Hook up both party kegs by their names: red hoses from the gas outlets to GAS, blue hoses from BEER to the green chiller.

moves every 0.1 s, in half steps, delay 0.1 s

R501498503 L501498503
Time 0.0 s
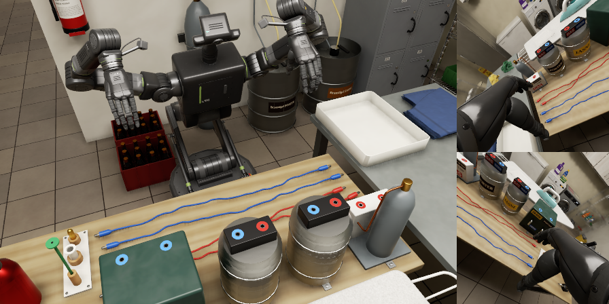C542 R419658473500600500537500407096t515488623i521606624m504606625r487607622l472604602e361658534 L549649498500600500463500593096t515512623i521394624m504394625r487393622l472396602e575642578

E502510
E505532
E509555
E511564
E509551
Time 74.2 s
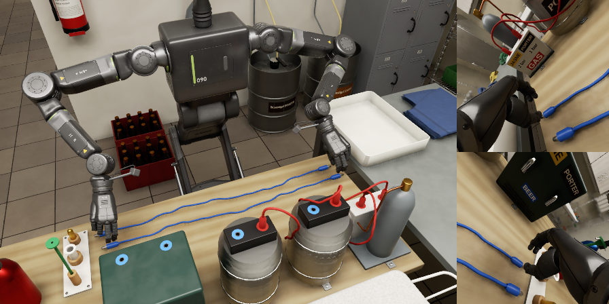C542 R397734417481597484534491407029t515525624i524569625m506569626r490540566l479539559e348647491 L592734487527596495468514594029t515476625i523431626m506432626r490460566l479461560e604664579

hold
R500528500499502502500 L499528502
R498556499499504502500 L499556502500498500500
R499572502500504500500 L499570504e489538494
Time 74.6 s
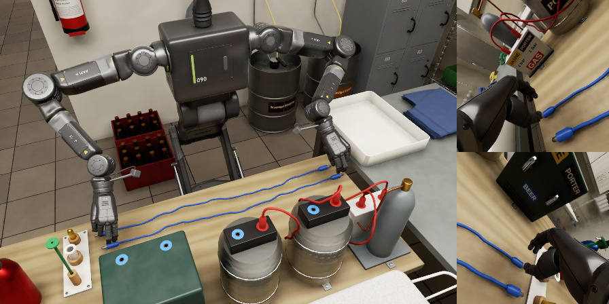C542 R397737417480597484534491406029t515525624i524569625m506569626r490540566l479539559e348647491 L592737487527596495468514594029t515476625i523431626m506431626r490460566l479461560e604665579

R500560500 L500558500
R500544500500502500500 L500542500
R500530500 L500530500
R500516500 L500516500
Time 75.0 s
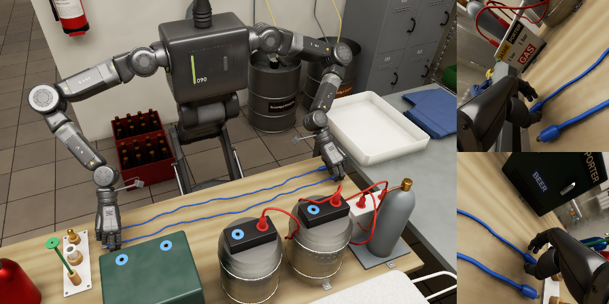C542 R397748417480597484532491406029t515525624i524569625m506569626r490540566l479539559e350656489 L592748487527596495467514593029t515476625i523431626m506431626r490460566l479461560e602672578

hold
Rt501499500 L502506501
hold
Lt501501500
R501504498t501503501i500495500m500494500 Lt501496500i501507499m500506499
R501502498 L503504499
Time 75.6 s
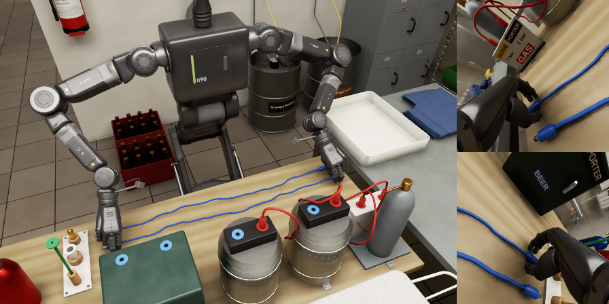C542 R397748417480597484532491406029t514526624i524569625m506569626r490540566l479539559e350657488 L591748487527596495467514593028t514475624i523431626m506431626r490460566l479461560e602673578

Rt501504501i500494500m500494500 L503502499i500506500m500505500
Rt501506500i500494500m500494500 Lt501496500i500505500m500504500
Rt501507500i500494500m500494500 Lt501496500i500505500m500504500
R499504497498500499500t501508499i500494499m500494499 Lt501496500i500506500m500505500
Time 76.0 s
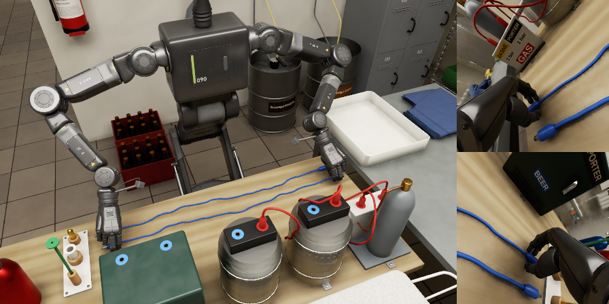C542 R397748418479597485532492406018t514528625i524562626m506561626r490540566l479539559e350657488 L592748488527596495467514593017t514471624i524440625m506439625r490460566l479461560e602673578

Rt501503499i500494499m500499499 L503502499t501495500i500505500m500505500
Ri500496500 Lt501499500i500501500m499500500
Rt502512497i499497499m500495498r500500499 Lt501490497i499504498m500503498r500500499l500500499
Rt503521494i498493497m499490496r500500497l501501498 Lt502482494i498508496m500506496r500500497l500500497
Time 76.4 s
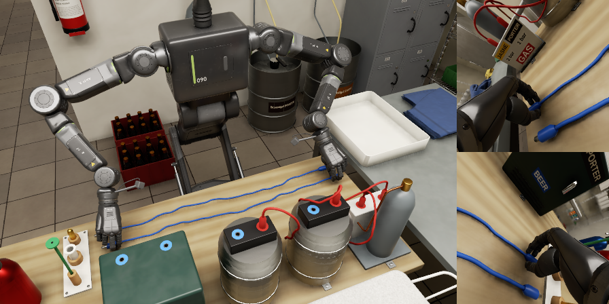C542 R397748417480597484532491406014t514529625i525558626m506559625r490540566l479539559e350657489 L592748487527596495467514593014t514471625i524443626m506441625r490460566l479461560e602673578

Rt504528491i497490496m499488495 Lt503476491i497511495m500510495l501500497
Rt504526491r500500497l501501497 Lt503478492r500500497
Ri498489496r500500497 Li498512496m499510496r500500497l501499497
R501502498l500500498 L501500498
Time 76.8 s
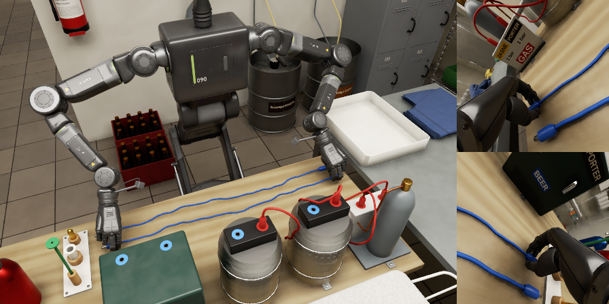C542 R397748417480597484532491406011t514532625i523558626m506558625r490540562l479540557e350657489 L592748487527596495467514593011t514468624i523443625m507442624r490460562l479461557e602673578

R501494498r500500497l500500498 L499490497r500500497l500500498
R504484499 L497476497r500500497l500500498
R506466500t503521493i498490496m499489495r500501497l500501498 L493454495t502482494i497509496m499509496l500500498
R510452501t503518494i498492497m500491496l500501498 L488436492499500502500t502485496i497508497m499507497r499499498l500499498
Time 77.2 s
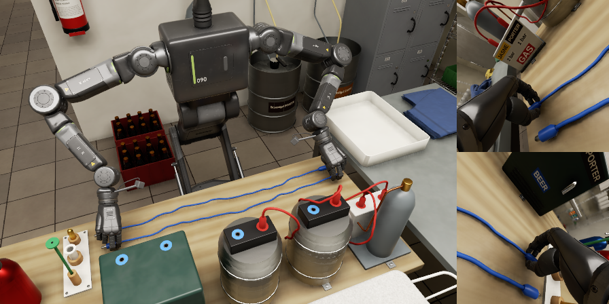C542 R397747417480597484532491406011t514532625i524558626m506558625r490540560l479540554e350656489 L591747487527596495467514593010t514468624i525444625m507442625r491460559l479461554e602672578

R511438498501500496500r500501498l500501498 L475422481494496506500
R517432493501502490500r499501498l500501498 L461414465487492512500r500499499l500499499
R519428490502504484500t502518494 L446416454481488517500t502484495r500499499l500499499
R522424485503506480500 L441418445479488518500
